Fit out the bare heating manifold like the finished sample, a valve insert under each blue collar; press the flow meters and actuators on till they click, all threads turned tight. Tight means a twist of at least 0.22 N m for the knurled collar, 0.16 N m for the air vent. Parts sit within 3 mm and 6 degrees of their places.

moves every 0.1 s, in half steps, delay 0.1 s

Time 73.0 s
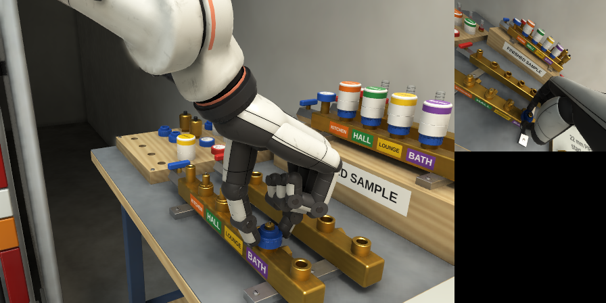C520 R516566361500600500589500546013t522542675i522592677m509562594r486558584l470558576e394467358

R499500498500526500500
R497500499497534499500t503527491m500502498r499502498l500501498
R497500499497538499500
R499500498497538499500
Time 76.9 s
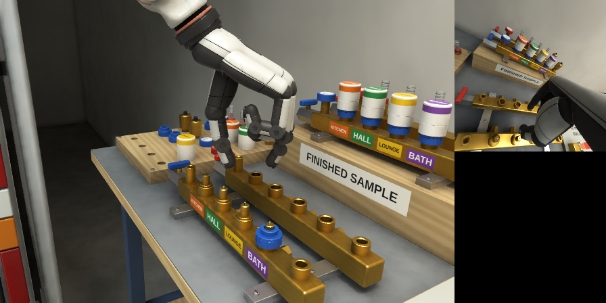C520 R511552395500600499599500512027t521533676i522600678m509562605r486557594l469556585e381464363

R484500608503474501500
R484500608503474501500
R484500608503474501500
R484500608503474501500
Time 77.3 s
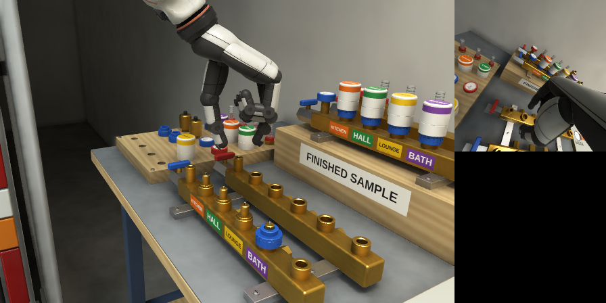C520 R507552421500600499594500533027t521533676i522600678m509562605r486557594l470556585e386465367

R483500606503474501500
R483500606503474501500
R485500605503474501500
R485500605504474499500
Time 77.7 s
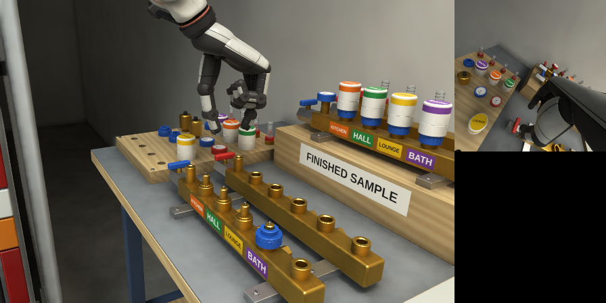C520 R504552442500600498587501549027t521533676i522600678m509562605r486557594l470556585e390466371

R485500605504474499500
R485500605503474501500
R485500605503474501500
R484502608504474499500
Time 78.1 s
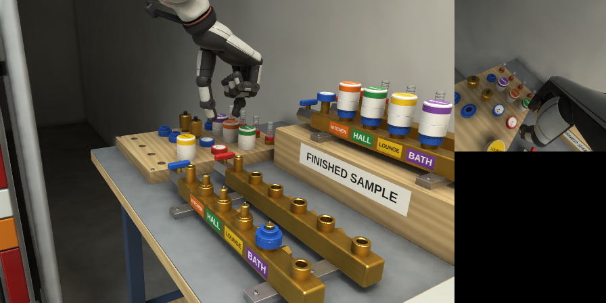C520 R501552465500600498576501565027t521533676i522600678m509562605r486557594l470556585e397469380

R485504605504474499500
R485508605503474501500
R485512602503476501500
R485520602503476501500
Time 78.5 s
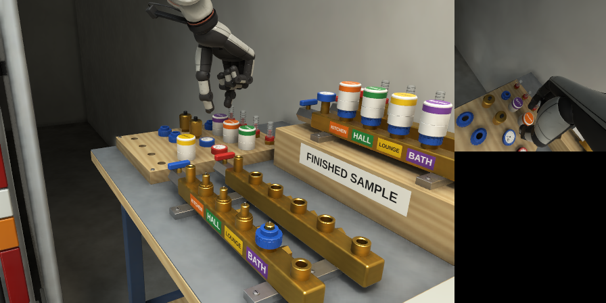C520 R497553488500600499562501579027t521533676i522600678m509562605r486557594l470556585e405475390

R487528591504476499500
R489538573504480499500
R495538545504486499500
R497534524503490501500
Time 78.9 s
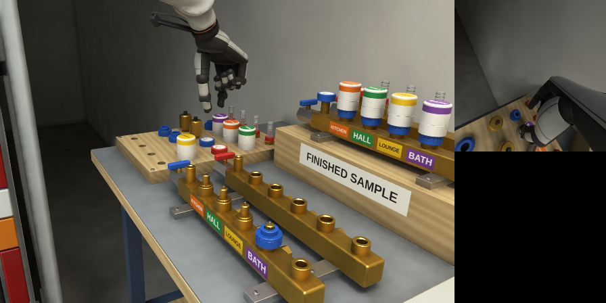C520 R494559507500600499548501588027t521533676i522600678m509562605r486557594l470556585e412484402

R501524509
hold
R501502497503500501500
hold
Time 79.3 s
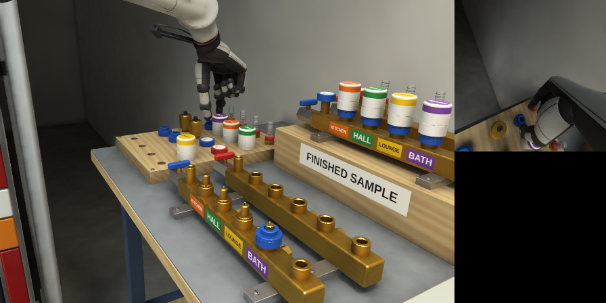C520 R494565511500600499544501590027t521533676i522600678m509562605r486557594l470556585e414487405

hold
R495504496
R489514495500498500500
R488522496
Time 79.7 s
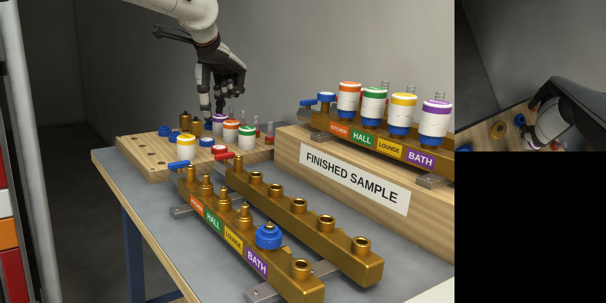C520 R494565511500600500544500590027t521533676i522600678m509562605r486557594l470556585e414486404

R493526497
R499522498
R501518497
R501510497502500499500
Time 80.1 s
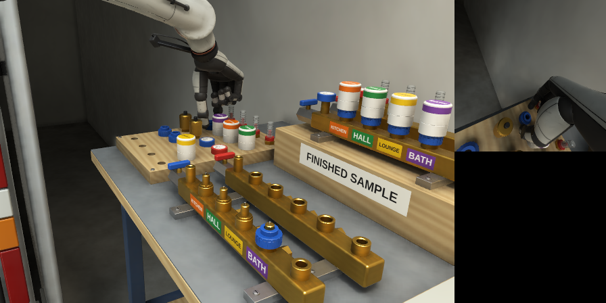C520 R492570511500600500543500590027t521533676i522600678m509562605r486557594l470556585e413486404

hold
hold
R499498498i500501500
Rt500504500i500497500
hold
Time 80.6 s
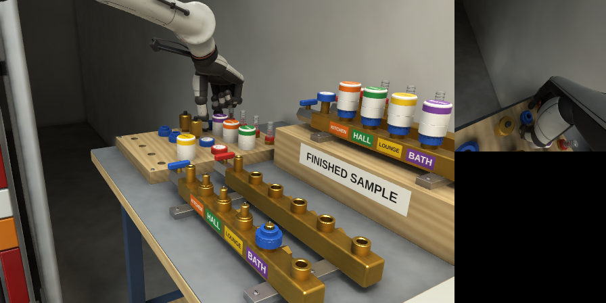C520 R492572511500600500543500590027t521533676i522601678m509562605r486557594l470556585e413486404

Rt500504500
Rt500504500i500497500
Ri500497500
Rt500503500i500497500
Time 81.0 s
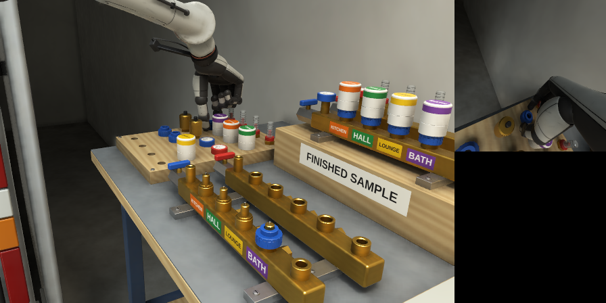C520 R492572511500600500543500590020t521538676i522597678m509562605r486557594l470556585e413486404

Rt500503500i500496500
Rt500504500
Rt500499500i499500500
Rt500505499i500495499m500500499r500500499l501500499
Rt501511497i501489497m500499495r500500496l501500496
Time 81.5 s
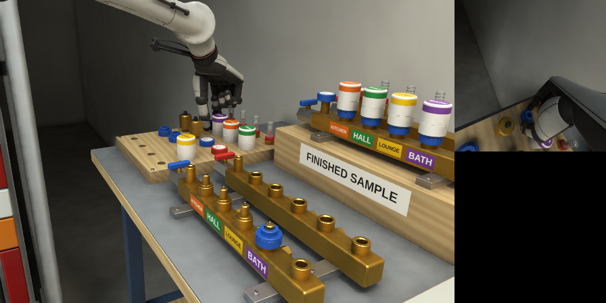C520 R492572511500600500543500590016t521541677i522595678m509562605r486557594l470556585e413486404

Rt501514496i502486496r500500496
Rm500500495r500500496l501501496
Rt501514497i502487497m500500495r500500496l501501496
Rr500500496
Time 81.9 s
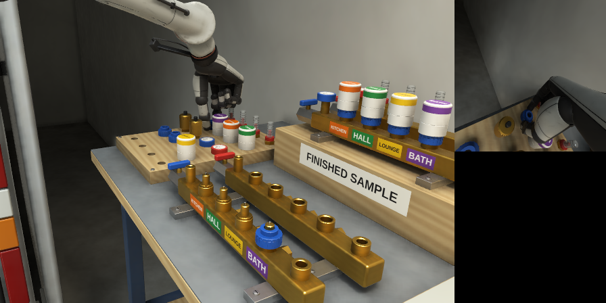C520 R492572511500600500543500590013t522542676i522593677m509561600r486557589l470556581e413486404

Rm500500496r500501496l500501497
Rm500500496r500501496l500501497
Rm500500496r499501496l500501497
Rm500501496r499501497l500501497
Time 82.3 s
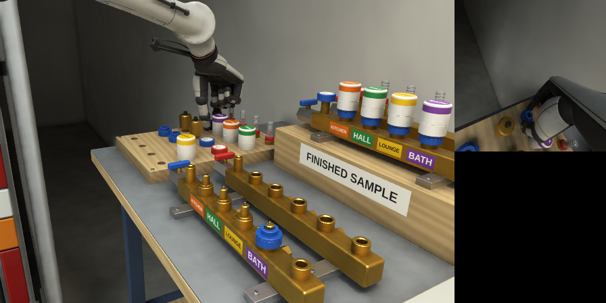C520 R492572511500600500543500590013t522543676i522593678m510562593r486558583l470558575e413486404

R501498494
Rm500502498r500502498l500501498
hold
hold
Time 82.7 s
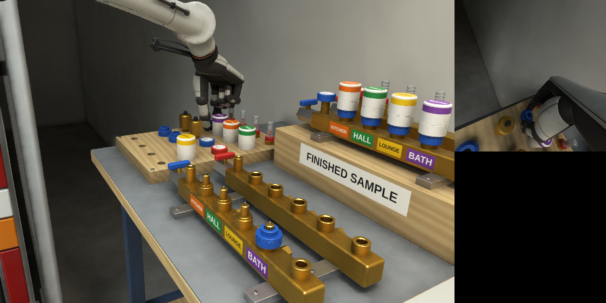C520 R492572510500600500543500590014t522543676i522593678m510563590r486559580l469559573e413486404

R499474498m500500499r499502499
R501448497500498500500
R502422492500494500500
R500414483500492500500
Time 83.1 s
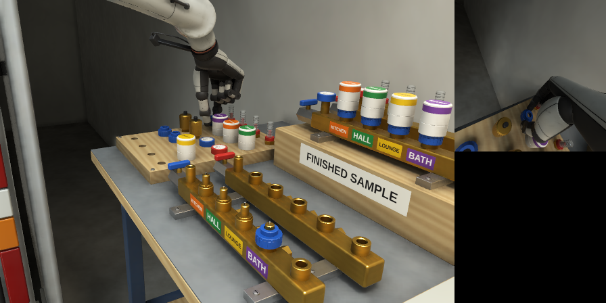C520 R493567510500600500542500591014t522543676i522593678m510564589r485561579l469559572e413486404

R501424470500494500500
R504450456500494500500
R508476434498494501500
R510492413499494503500
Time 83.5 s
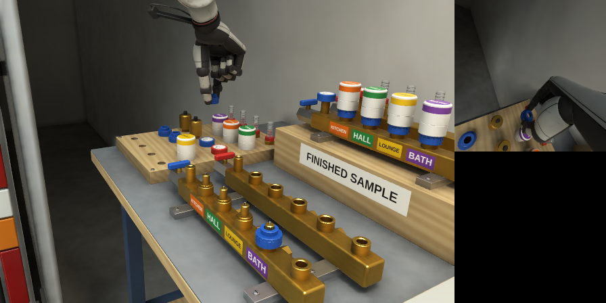C520 R493552505501600500537499593014t522543676i522593678m510564589r485561579l469559572e411482399

R511498396501492502500
R512498387500490500500
R513498384498490501500
R513500384498490501500
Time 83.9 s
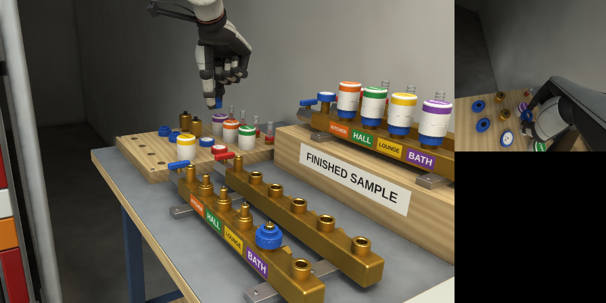C520 R496551484501600501532499595014t522543676i522593678m510564589r485561579l469559572e408475388

R513500384499490503500
R512498383498490504500
R513500384497492502500
R513500384498492501500
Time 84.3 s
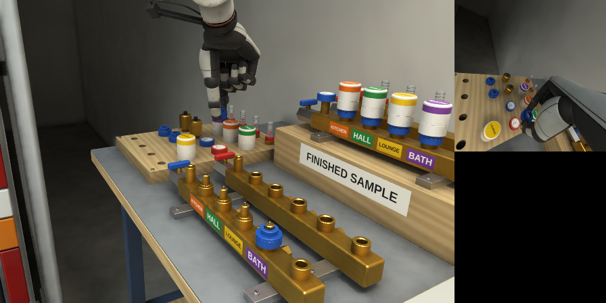C520 R499551456501600501524499597014t522543676i522593678m510564589r485561579l469559572e404471376

R513500384498490501500
R513498384497490502500
R511500386497490502500
R513500384497490502500
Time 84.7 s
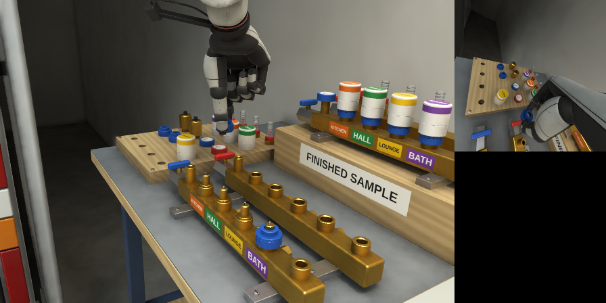C520 R502551435501600501518498598014t522543676i522593678m510564589r485561579l469559572e403470371

R513500384497490502500
R513500384498490501500
R513498384498492501500
R511500386497492502500
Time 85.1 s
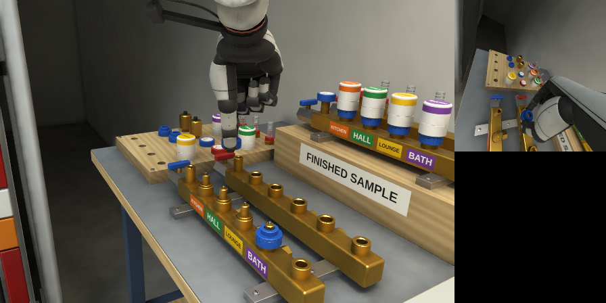C520 R505551407501600502510498599014t522543676i522593678m510564589r485561579l469559572e405470363

R512502387497490502500
R513502389497490502500
R510504401497492502500
R508510419497494502500
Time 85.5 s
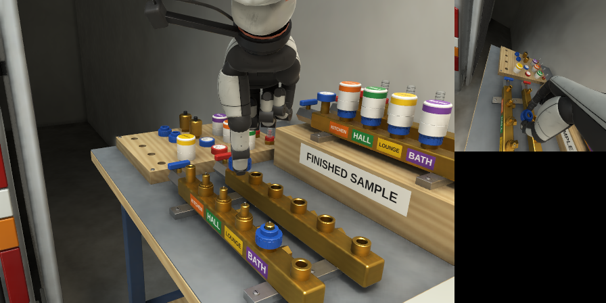C520 R508551384501600501504499600014t522543676i522593678m510564589r485561579l469559572e410472358

R505520448498496501500
R502528472498496501500
R500520490
hold
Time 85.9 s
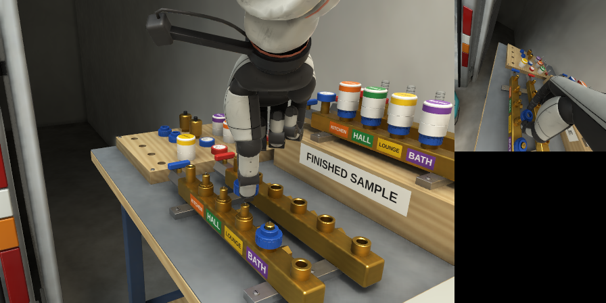C520 R509555374501600501501499600014t522543676i522593678m510564589r485561579l469559572e413474355

hold
hold
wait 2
R497498502
hold
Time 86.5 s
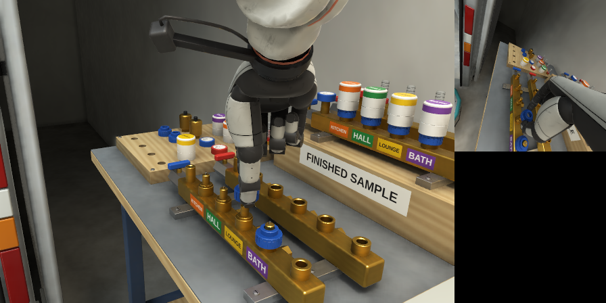C520 R509556374500600500500500600014t522543676i522593678m510564589r485561579l469559572e414474355

hold
hold
R497508499
R497516502
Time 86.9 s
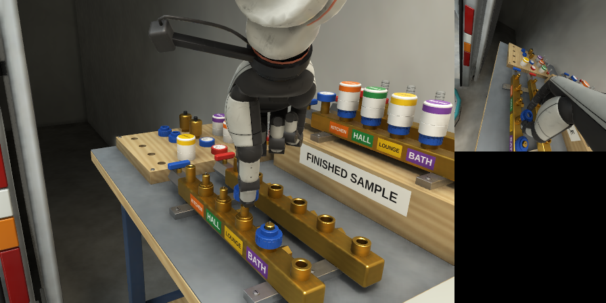C520 R509557374500600500500500600014t522543676i522593678m510564589r485561579l469559572e414474355

R497520502
R497520502
R497520499
R497520499
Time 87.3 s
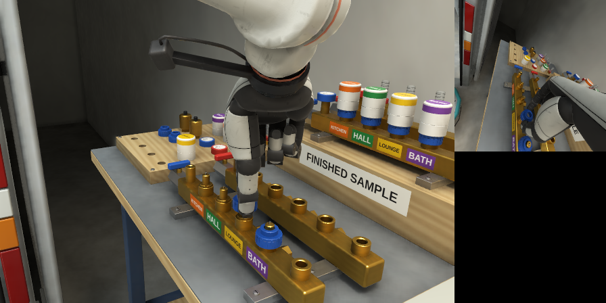C520 R509562374500600500500500600014t522543676i522593678m510564589r485561579l469559572e414475355

R497516499
R498514501500506500500
R498506501500530500500
R498502501500554500500
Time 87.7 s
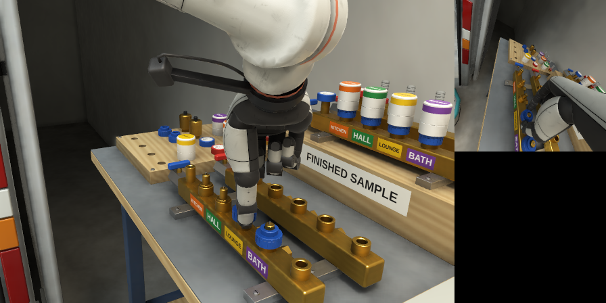C520 R509564374500600500505500600014t522543677i522593678m510564589r485561579l469559572e415475355

R497502499499566498500
R497502499499570498500
R496502501499572498500
R497502502499570498500
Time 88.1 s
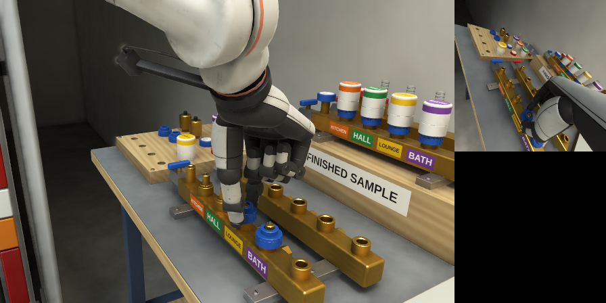C520 R509564374499600500551500586014t521543677i522593678m510564589r485561579l469559572e402469357

R497502502498568497500
R498500501498564497500
R498500501498542497500
R498500501498516497500
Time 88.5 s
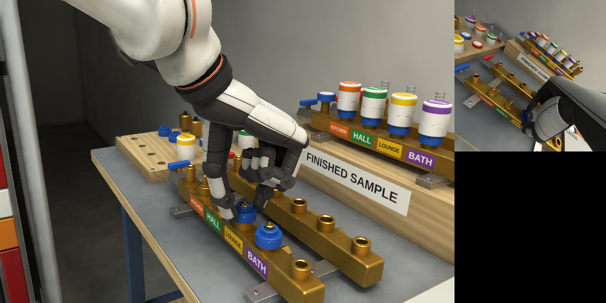C520 R508564374499600501585500552014t521543677i522593678m510564589r485561579l469559572e388465360

hold
hold
R498502501500500500500t502512497i501489497
R497502499t501505499i500495499
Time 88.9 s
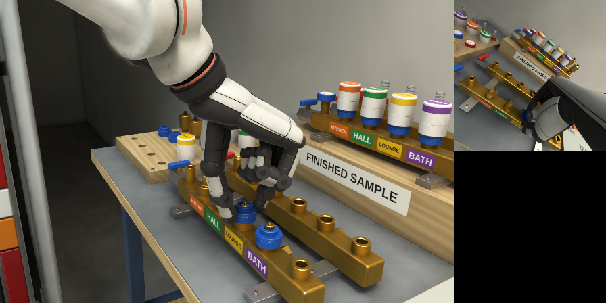C520 R508564374500600500587500550014t521543676i522593678m510564589r485561579l469559572e385465361

R492502496t500499500i500501500
R488502489
R483504465t500497500i501500500
R480504443t500497500i501498499
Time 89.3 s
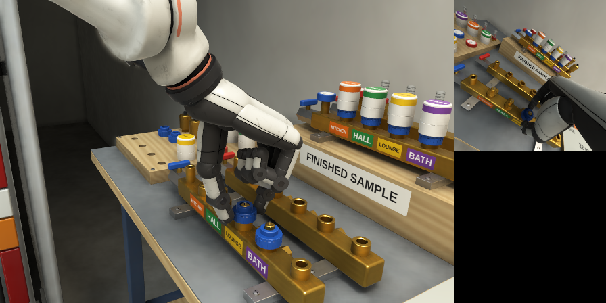C520 R507564373501600500587499550018t521542676i522600679m510564589r485561579l469559572e384465361

R467504445t500494500i501496499m500500501r500500501l500500501
R451502464t501488500i501499498m500499508r500499502l500499502
R443500495t501489500i501503499m500497510r500497508l501497507
R445500523i500505499m499498511r500498505l501498504
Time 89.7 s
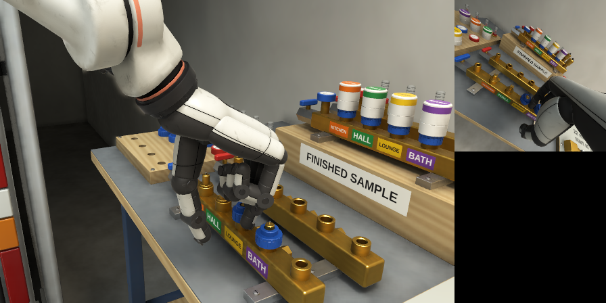C520 R499565363501600500587499549031t521530676i521604677m510562596r486559583l469558575e377464361

R465500548499498503500i501504500m499500508r501496506l501498507
R490500560i501506501r501497505l501499506
R520502554i500508501m500501503l501499506
R544500535i499509501r500500503
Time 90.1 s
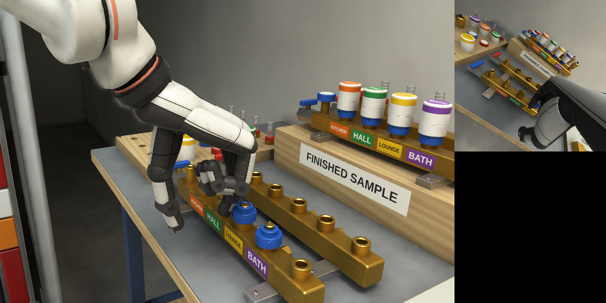C520 R495565374500600500587500549033t521528676i523603677m509562604r487555591l470555583e373464361

R554500504i499508501r499501502
R551500475i499507501
R533498453r500501502
R510498444i499499500
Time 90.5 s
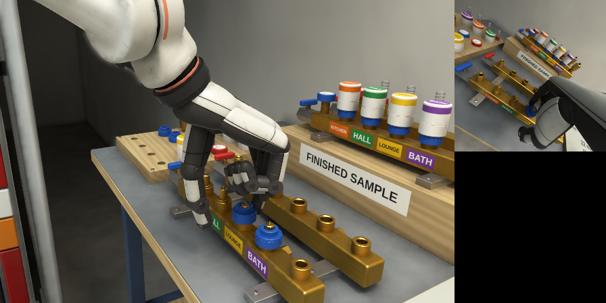C520 R504566372499600500587501550038t522528676i522613678m509562605r486556593l470555585e382464361

R480498453i499497500r500501501
R459500468i499496500
R447498497i500495500
R448498523i501493500
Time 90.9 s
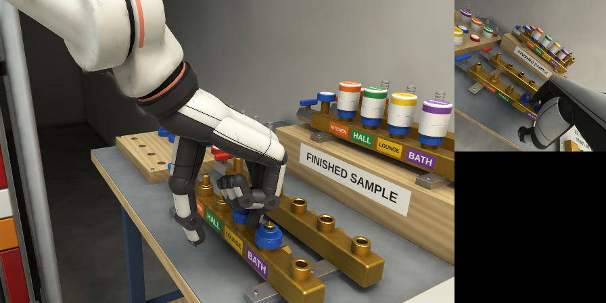C520 R499565363501600500587499549038t521528676i519612678m509562605r486557594l470555585e378464361

R465498548i503494500
R488500567i503498500m500500501
R520502557
R542502537i500505500
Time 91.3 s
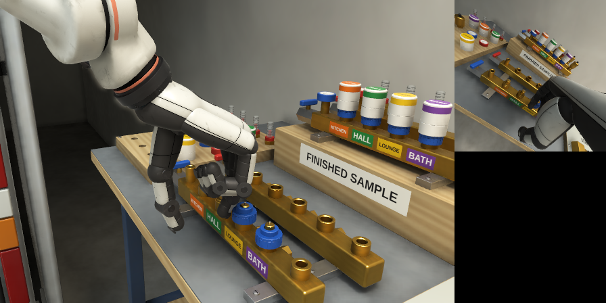C520 R494565372500600500587500549032t521528676i523601678m509562605r486557594l470555585e372464362

R551500504i499506500
R550498478i499507501
R536498451i498505501
R512498440i498500500
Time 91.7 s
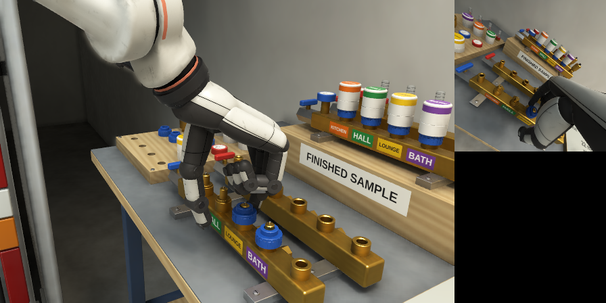C520 R505566371499600500586501550038t521528676i522612679m509562606r486557594l470555585e383465360

R480498450i498496499
R459498468i499495499
R447498497i500494499
R447500522i501494500
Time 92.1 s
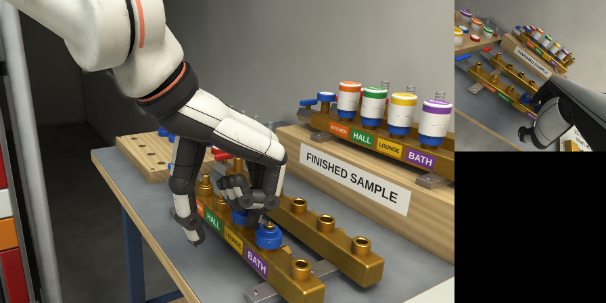C520 R499565363501600500587499549036t521528676i519609678m509562605r486557594l470555585e378464361

R464500549i502495500
R490500563i502500501
R522502553
R544502535i500505501
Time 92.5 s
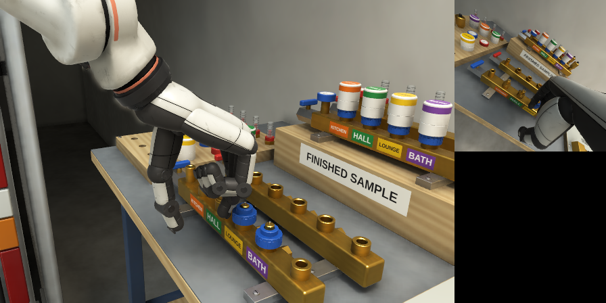C520 R494565372500600500587500549032t521528676i522601678m509561605r486557594l470555585e372464362

R554502504i499508501
R551500479i499509501
R535498476i498506500
Ri498500499
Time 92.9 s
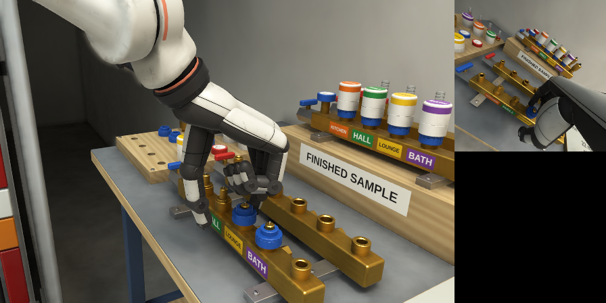C520 R504566373499600500586501550037t521528676i522610679m509562606r486557594l470555585e382464361

R501498497
Ri499498500
R499498496
R502498474i500497500
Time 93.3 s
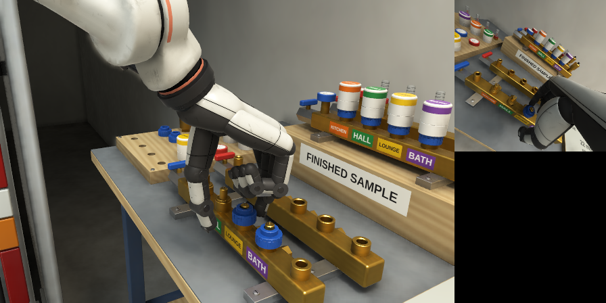C520 R505566372500600500587500550037t522528676i521611678m509562606r486557594l470555585e383465360

R499498452i500496500
R479498451i500495499
R459500468i501494499
R447500497i501495500
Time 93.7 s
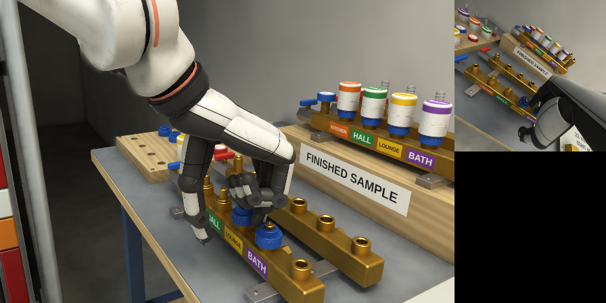C520 R503566364500600500587500550036t521528676i520609678m509562606r486557594l470555585e383464360

R445500523
R464500549
R489500561
R519502552i501504500
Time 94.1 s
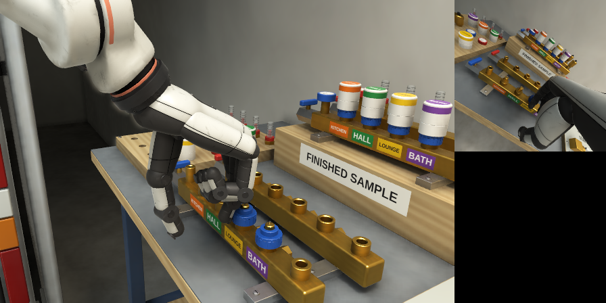C520 R494565369501600500587499549032t521528676i521601678m509562605r486557594l470555585e373464361

R543502534i500505500
R554500504i500506500
R552500477i499508501
R534500450i498506501
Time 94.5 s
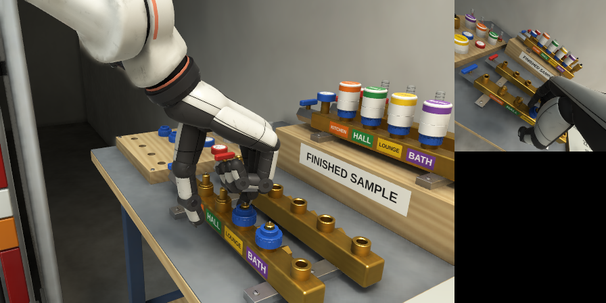C520 R503566374499600500586501550036t521528676i523609678m509562606r486557594l470555585e382464361

R511500442i498501500
R495498457i498497500
R485498479i499495499
R482498491i500496500
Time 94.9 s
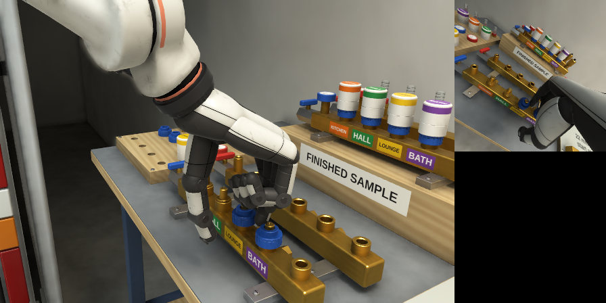C520 R504566365500600500587500550037t521528676i520610678m509562606r486557594l470555585e383465360

R483500492i501495500
R482500491i501494500
R477500494i502493499
R465498509
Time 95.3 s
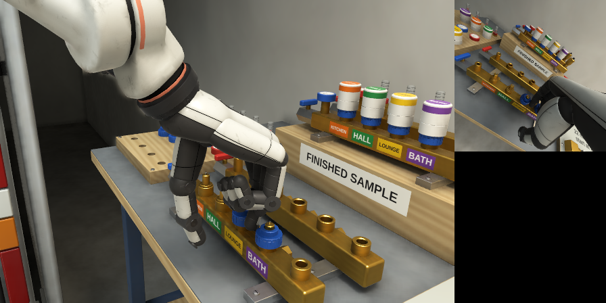C520 R500566363500600500587500549035t522528676i521607678m509562606r486557594l470555585e380464360

R456498528i501495500
R468500556
R495500571
R523502562i500504501
